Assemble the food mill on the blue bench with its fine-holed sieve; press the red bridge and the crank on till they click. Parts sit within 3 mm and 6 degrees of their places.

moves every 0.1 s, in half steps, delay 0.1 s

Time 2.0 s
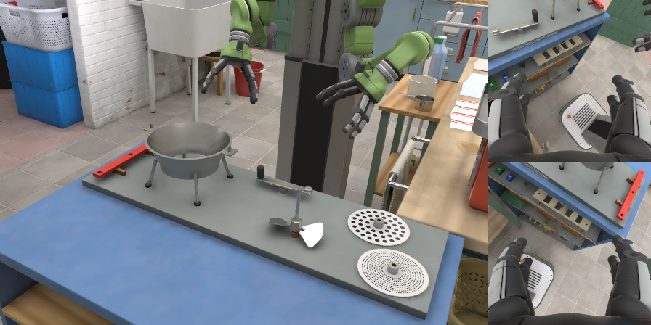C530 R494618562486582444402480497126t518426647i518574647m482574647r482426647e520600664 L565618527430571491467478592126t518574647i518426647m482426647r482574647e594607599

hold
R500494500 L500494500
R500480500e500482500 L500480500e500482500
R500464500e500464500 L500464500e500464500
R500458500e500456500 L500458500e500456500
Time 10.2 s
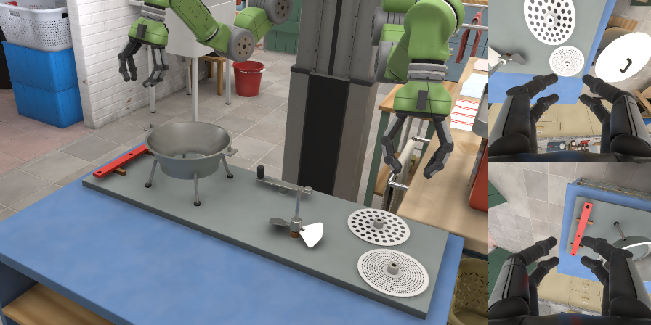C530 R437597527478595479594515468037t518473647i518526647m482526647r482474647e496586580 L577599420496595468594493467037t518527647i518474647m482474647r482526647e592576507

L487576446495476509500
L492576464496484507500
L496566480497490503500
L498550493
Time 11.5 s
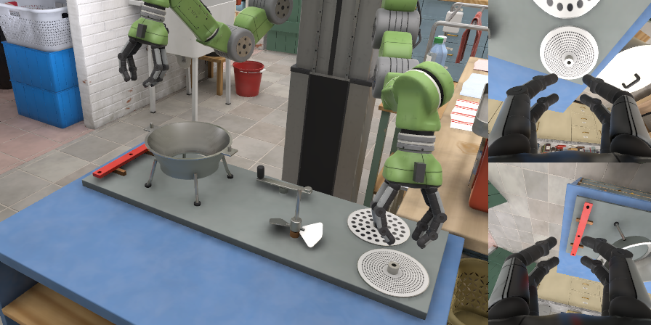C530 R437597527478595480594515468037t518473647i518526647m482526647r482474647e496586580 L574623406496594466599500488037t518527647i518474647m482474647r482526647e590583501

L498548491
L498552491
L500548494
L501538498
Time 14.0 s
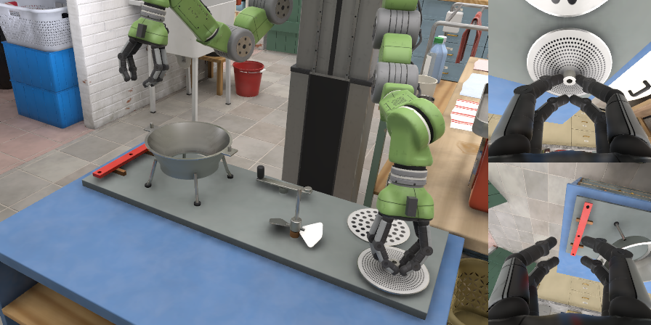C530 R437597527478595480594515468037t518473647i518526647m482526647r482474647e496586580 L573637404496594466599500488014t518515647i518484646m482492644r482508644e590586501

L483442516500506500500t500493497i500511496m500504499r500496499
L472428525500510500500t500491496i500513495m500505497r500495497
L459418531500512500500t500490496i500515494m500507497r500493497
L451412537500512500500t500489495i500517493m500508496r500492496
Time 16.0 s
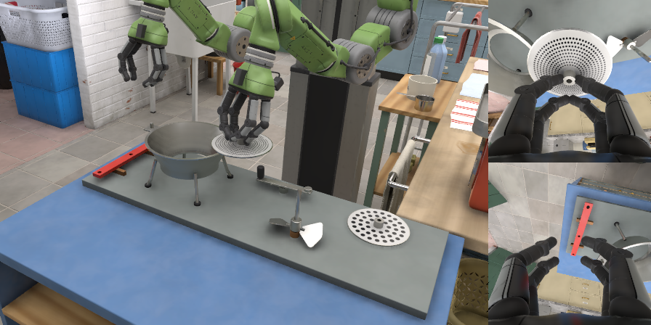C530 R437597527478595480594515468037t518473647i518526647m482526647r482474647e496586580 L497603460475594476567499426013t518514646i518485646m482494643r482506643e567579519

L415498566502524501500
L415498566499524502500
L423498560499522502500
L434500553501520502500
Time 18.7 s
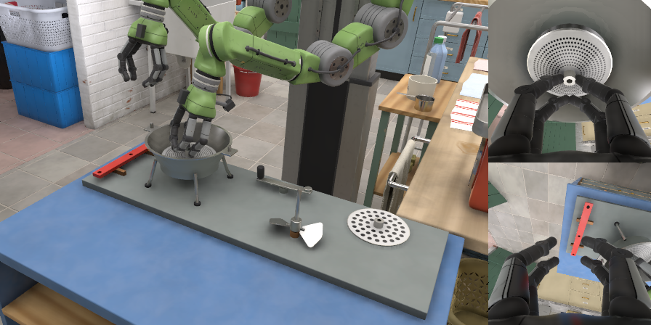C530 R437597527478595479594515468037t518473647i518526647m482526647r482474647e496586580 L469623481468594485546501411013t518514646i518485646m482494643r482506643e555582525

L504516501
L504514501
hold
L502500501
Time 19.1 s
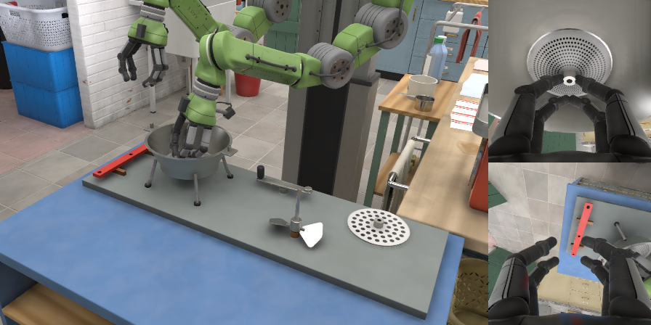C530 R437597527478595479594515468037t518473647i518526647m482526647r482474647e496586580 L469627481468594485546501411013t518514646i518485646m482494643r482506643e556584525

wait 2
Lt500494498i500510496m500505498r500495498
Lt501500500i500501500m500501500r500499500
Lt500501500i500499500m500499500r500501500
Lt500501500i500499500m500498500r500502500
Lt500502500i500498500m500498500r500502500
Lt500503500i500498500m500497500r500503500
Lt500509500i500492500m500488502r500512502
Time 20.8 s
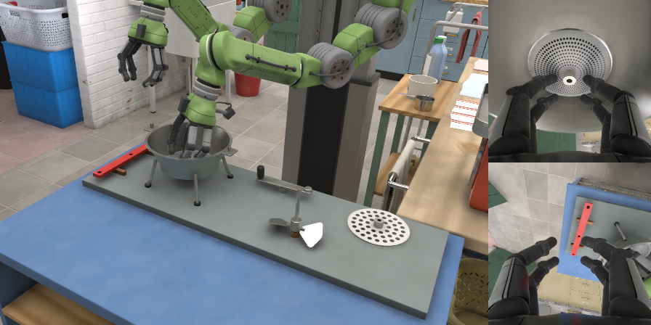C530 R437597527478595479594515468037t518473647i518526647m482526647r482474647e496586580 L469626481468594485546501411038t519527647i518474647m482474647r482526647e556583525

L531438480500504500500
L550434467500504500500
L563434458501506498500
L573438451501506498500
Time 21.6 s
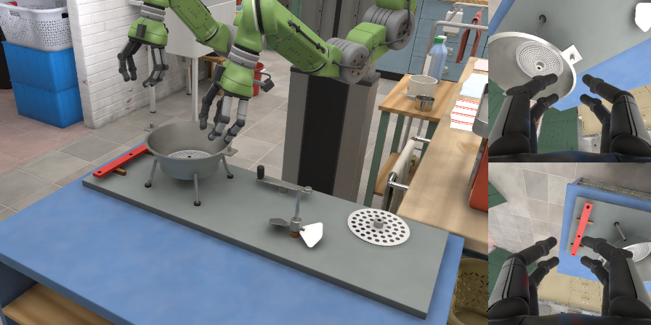C530 R437597527478595479594515468037t518473647i518526647m482526647r482474647e496586580 L491603465467594487539501408037t519527647i518474647m482474647r482526647e564578518

L592492438501508496500
L592500438501508498500
L590504437499508498500
L588508437499508498500
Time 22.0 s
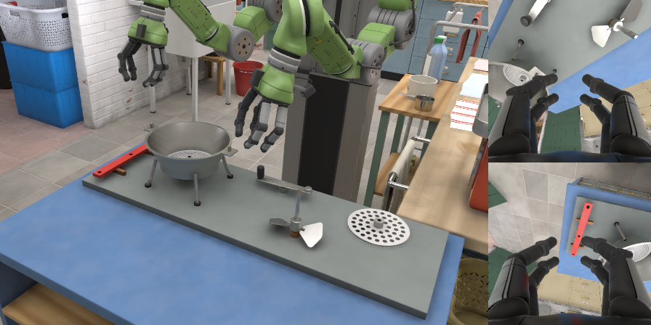C530 R437597527478595479594515468037t518473647i518526647m482526647r482474647e496586580 L510601451468594490532501405037t519527647i518474647m482474647r482526647e572577512

L588512439501506498500
L579518447501504498500
L565526457499504498500
L544530474
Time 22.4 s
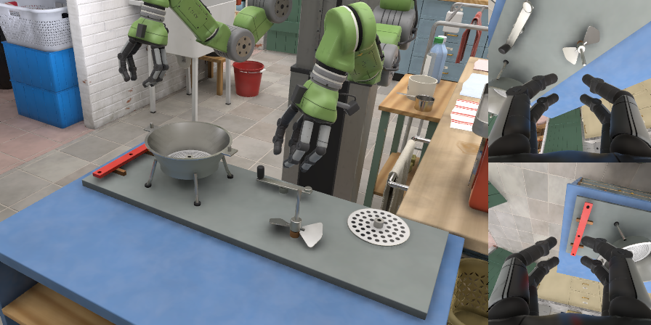C530 R437597527478595479594515468037t518473647i518526647m482526647r482474647e496586580 L528604438468594492528501404037t519527647i518474647m482474647r482526647e579576507

L520530489
L505522497
L502512501500500500500
hold
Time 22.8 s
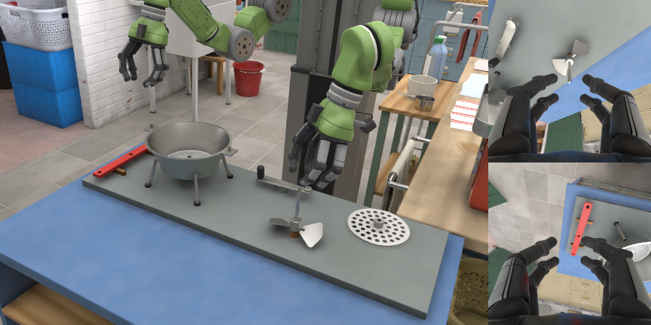C530 R437597527478595479594515468037t518473647i518526647m482526647r482474647e496586580 L533610434469595491527500404037t519527647i518474647m482474647r482526647e581578506

hold
hold
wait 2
L499498504
hold
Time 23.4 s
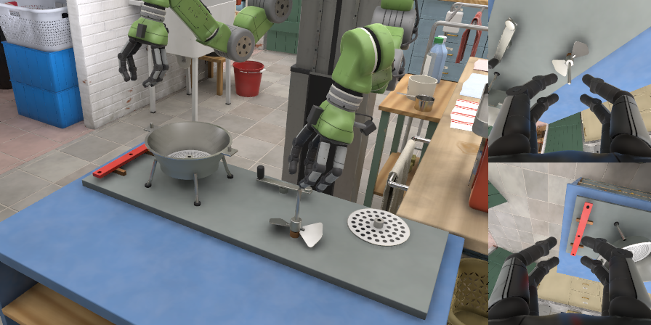C530 R437597527478595480594515468037t518473647i518526647m482526647r482474647e496586580 L533611434469595492526500404037t519527647i518474647m482474647r482526647e581578506

hold
hold
L494514500
L486530498
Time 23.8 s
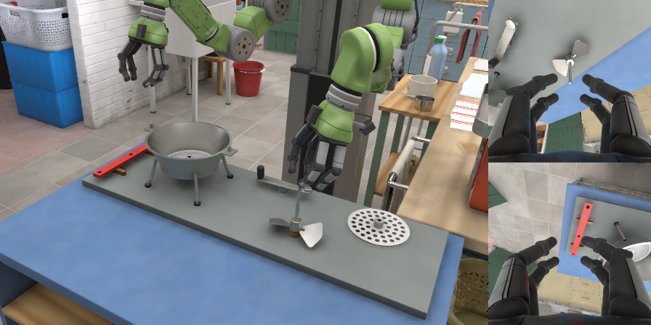C530 R437597527478595480594515468037t518473647i518526647m482526647r482474647e496586580 L533611434469595492526500404037t519527647i518474647m482474647r482526647e581578506

L478544496
L475552494
L478560496
L486562498
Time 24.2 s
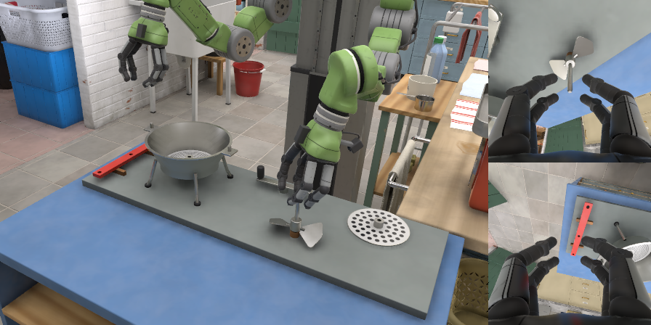C530 R437597527478595480594515468037t518473647i518526647m482526647r482474647e496586580 L528621432469595492526501403037t519527647i518474647m482474647r482526647e580581505

L494552500498498501500
L499542502
L503532503
L501522502
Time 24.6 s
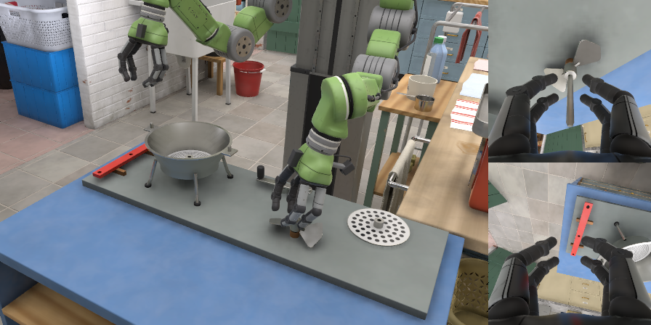C530 R437597527478595479594515468037t518473647i518526647m482526647r482474647e496586580 L526633432469595491527500404037t519527647i518474647m482474647r482526647e579584506

L502512501
hold
hold
L501498502
Lt500497500i500503500m500503500r500497500
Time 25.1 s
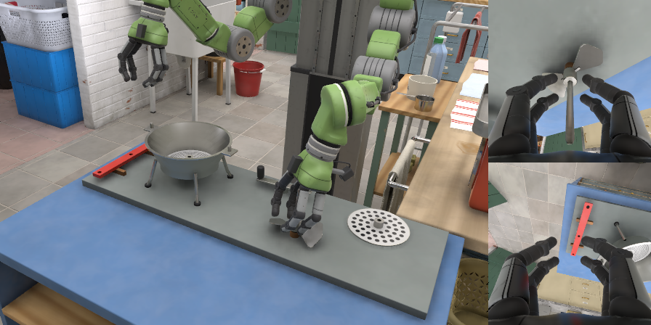C530 R437597527478595480594515468037t518473647i518526647m482526647r482474647e496586580 L527635432469594491527500404037t519527647i518474647m482474647r482526647e580585507

Lt500492500i500509500m500509500r500491500
Lt500488500i500512500m500512500r500487500
Lt500488500i500512500m500512500r500488500
Lt500497499i500505498m500506498r500495498
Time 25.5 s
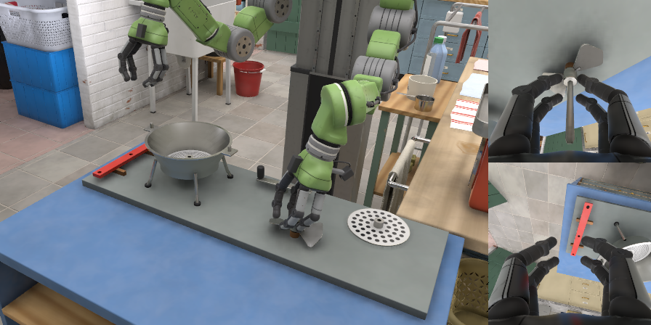C530 R437597527478595480594515468037t518473647i518526647m482526647r482474647e496586580 L527635432468594491527500404019t519517647i518482647m482483647r482517647e580585507

Lt500494497i500511495m500509496r500492496
Lt500490495i500518492m500513493r500487493
Lt500488495i500516493
Lt500486495i500518493m500510496r500490496
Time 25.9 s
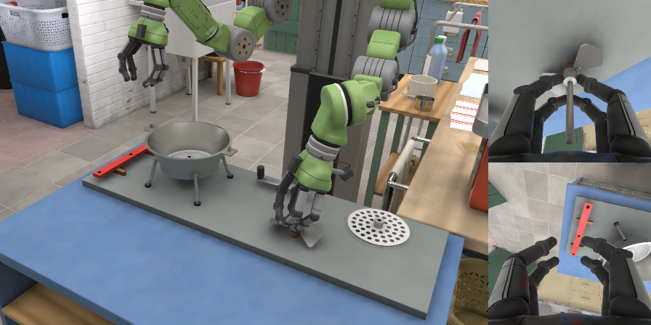C530 R437597527478595480594515468037t518473647i518526647m482526647r482474647e496586580 L527635432469594491527500404017t519517646i518484646m482494643r482506643e580585507

Lm500508497
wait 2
L501486502
L501476502
L501470502
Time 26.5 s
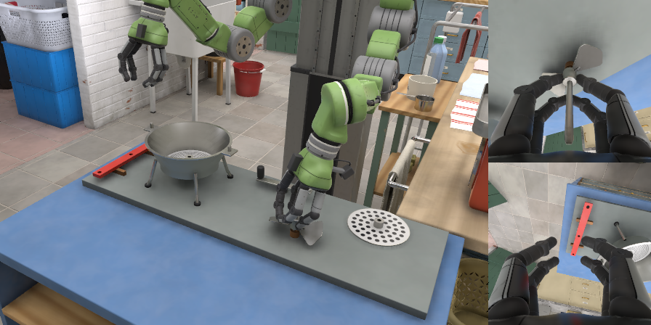C530 R437597527478595480594515468037t518473647i518526647m482526647r482474647e496586580 L527633432468594491527500404016t519516647i518484646m482494643r482506643e580585507

L499466504
L488456511
L477446520
L465434531
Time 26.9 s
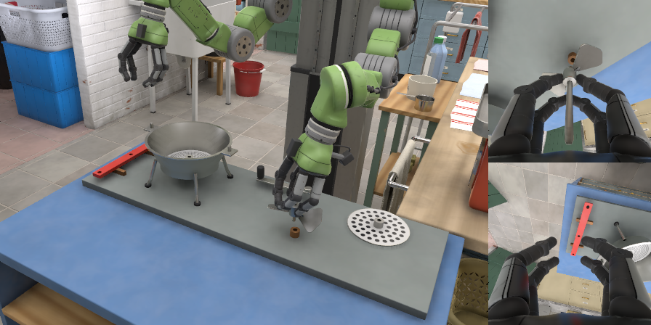C530 R437597527478595480594515468037t518473647i518526647m482526647r482474647e496586580 L525625434468594491527500404016t519516647i518484646m482494643r482506643e579583507

L457428539
L451424546
L446426548
L438436552502502501500
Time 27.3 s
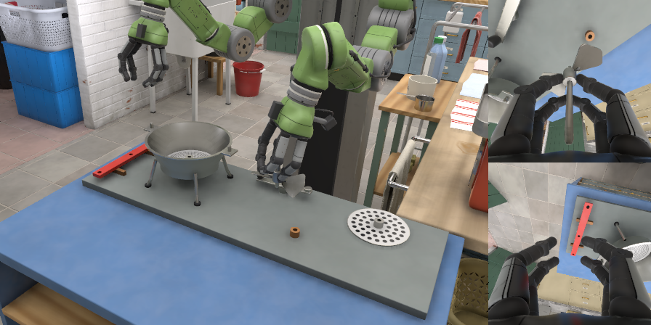C530 R437597527478595480594515468037t518473647i518526647m482526647r482474647e496586580 L515610442468594490527499404016t519516647i518484646m482494643r482506643e575580508

L433448557
L429462562
L425480567
L423492567
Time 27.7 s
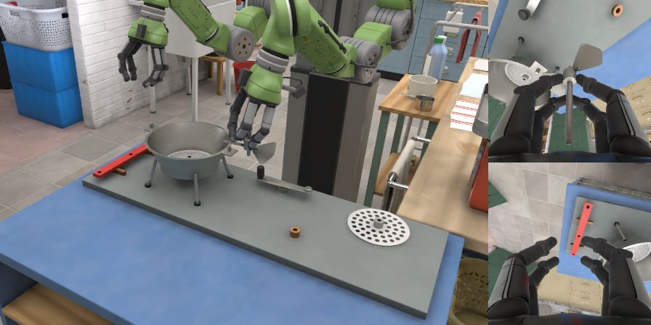C530 R437597527478595480594515468037t518473647i518526647m482526647r482474647e496586580 L500600455468594491527500404016t519516647i518484646m482494643r482506643e567576511

L423502567
L425510567
L425516567
L428522566
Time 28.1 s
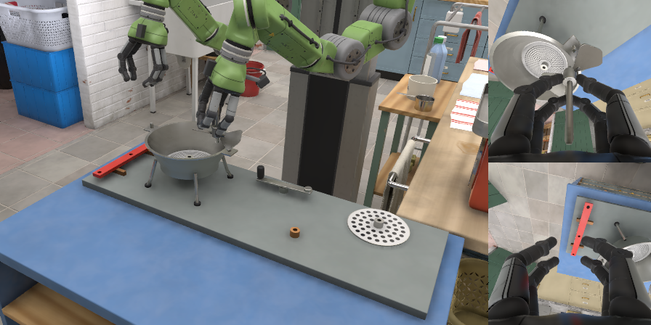C530 R437597527478595480594515468037t518473647i518526647m482526647r482474647e496586580 L483602469469595491527500404016t519516647i518484646m482494643r482506643e559575516

L433526561
L451536546499502504500
L468542528
L487538515
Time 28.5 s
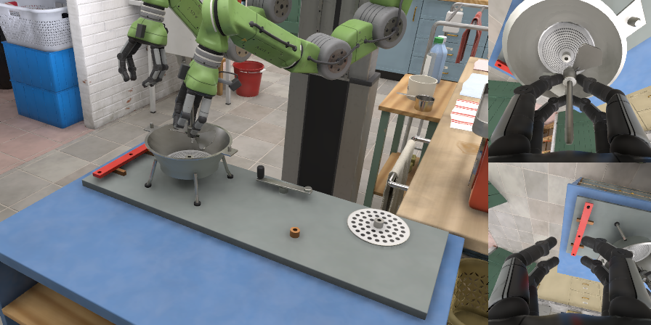C530 R437597527478595479594515468037t518473647i518526647m482526647r482474647e496586580 L470609481468594491526500403016t519516647i518484646m482494643r482506643e553577521

L501526504
L506516500
L504506499
hold
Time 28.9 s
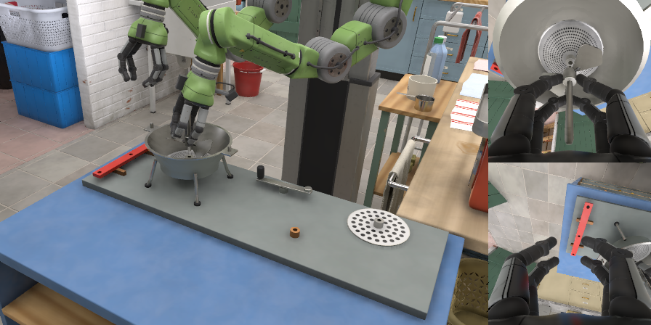C530 R437597527478595480594515468037t518473647i518526647m482526647r482474647e496586580 L468615482467594491526500403016t519516647i518484646m482494643r482506643e553579523

hold
hold
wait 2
L504498499
hold
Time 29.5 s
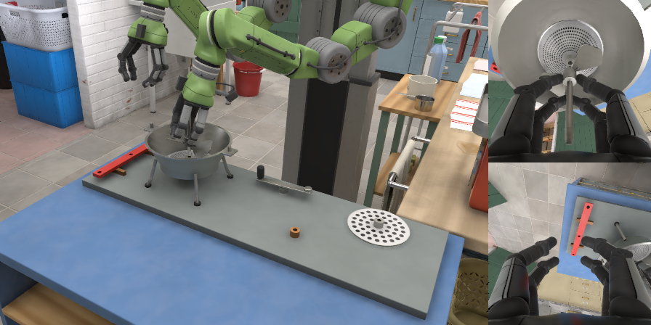C530 R437597527478595479594515468037t518473647i518526647m482526647r482474647e496586580 L468615482467594491526500403016t519516647i518484646m482494643r482506643e554580523

hold
L504498501
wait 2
L502502501501498498500
L500506500
L500506500
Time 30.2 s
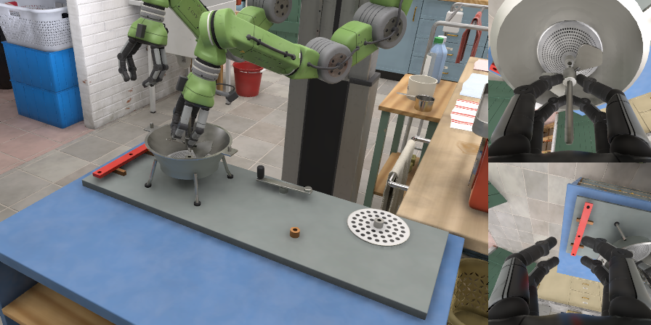C530 R437597527478595479594515468037t518473647i518526647m482526647r482474647e496586580 L469615482468594491526500404016t519516647i518484646m482494643r482506643e553579522

L500506500
L502508501
L504508501
L504508501
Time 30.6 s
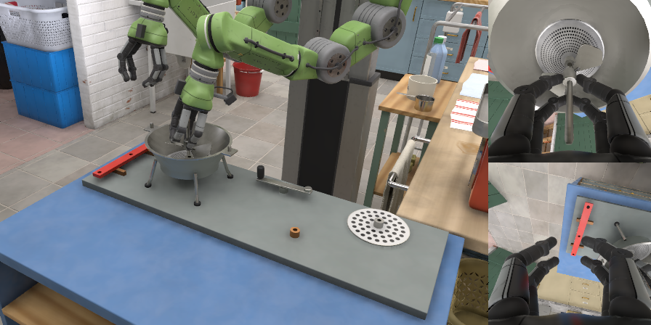C530 R437597527478595479594515468037t518473647i518526647m482526647r482474647e496586580 L468617481468594491527500404016t519516647i518484646m482494643r482506643e553580522

L502508501
L502508501
L504506501
L504506501
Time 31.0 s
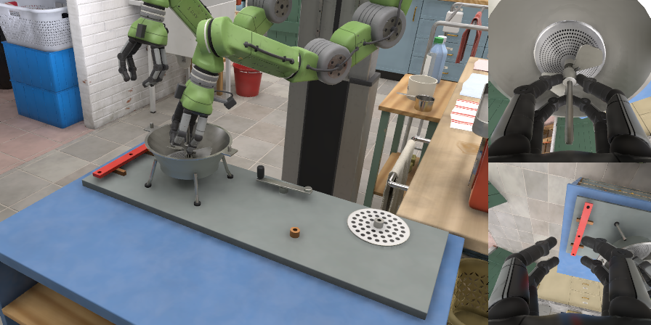C530 R437597527478595479594515468037t518473647i518526647m482526647r482474647e496586580 L468619481468594491527500404016t519516647i518484646m482494643r482506643e553580523

L504508501
L502508501
L504508501
hold
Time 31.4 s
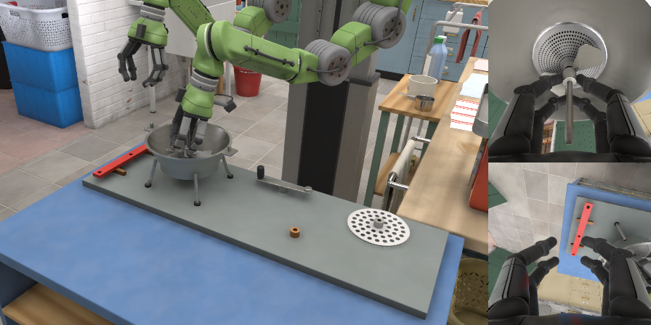C530 R437597527478595479594515468037t518473647i518526647m482526647r482474647e496586580 L468621481468594491527500404016t519516647i518484646m482494643r482506643e554581523

hold
L502502501t500490495i500514495m500506497r500494497
Lt500496499i500505499m500502499r500498499
Lt500501500i500499500m500499500r500501500
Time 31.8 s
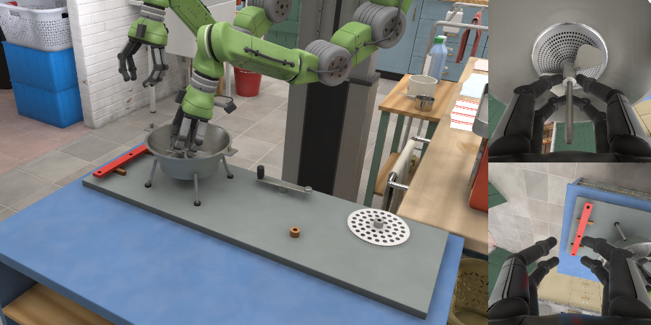C530 R437597527478595479594515468037t518473647i518526647m482526647r482474647e496586580 L468622481468594491527500404016t519516646i518484646m482494643r482506643e554581523

Lt500501500i500499500m500499500r500501500
Lt500502500i500498500m500498500r500502500
Lt500502500i500498500m500498500r500502500
Lt500505500i500495500m500492501r500508501
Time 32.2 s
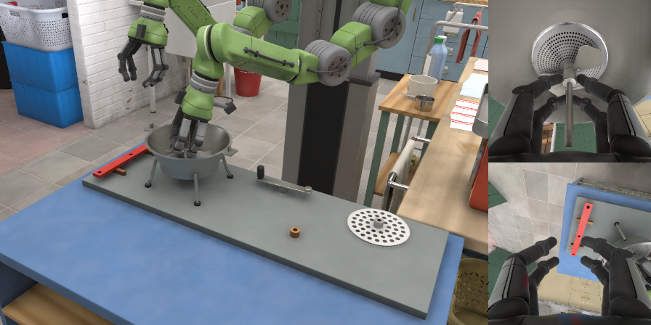C530 R437597527478595479594515468037t518473647i518526647m482526647r482474647e496586580 L468622481468594491527500404021t519518647i518481647m482492643r482508643e554581523

Lt500508500i500492500m500485502r500515502
Li500494500m500486503r500515503
Lm500490502
Lm500494501r500506501
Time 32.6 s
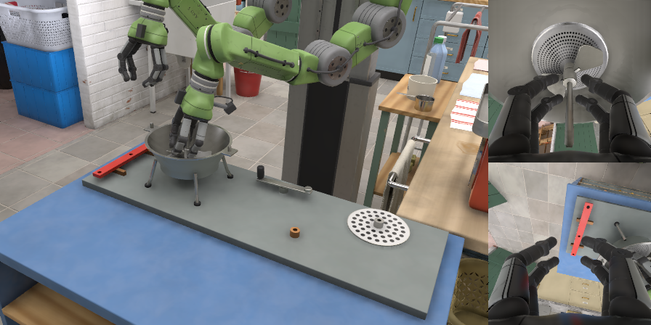C530 R437597527478595479594515468037t518473647i518526647m482526647r482474647e496586580 L468622481468594491527500404035t519525647i518475647m482480645r482520645e554581523

hold
R502498499 L504494501
R496498493502504492500 L504480501
R488498486503506484500 L502462501
